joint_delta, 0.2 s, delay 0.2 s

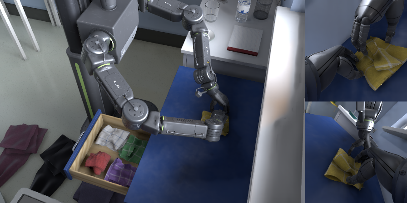R joints 68 41 -77 59 131 -66 -85, 587 -191 145, 3 28 -96, 8 96 28, 55, tips 13 6 105, 18 73 105, 4 73 105, -10 74 102, -23 75 92. L joints 84 0 -109 69 52 -53 86, 588 -116 122, -1 -14 -99, -99 11 0, 29, tips 13 -19 104, 18 -60 105, 4 -60 105, -10 -61 102, -23 -62 91. Torso joints 566. Base. Camera 606 -992 1217, -23 60 -77, 95 32 -3

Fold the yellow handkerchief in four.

R557496430539436519580501t500500500i500500500m500500500r500500500l500500500 L498500500498501501499501t500500500i500500500m500499501r500500499l500500500 B500500500
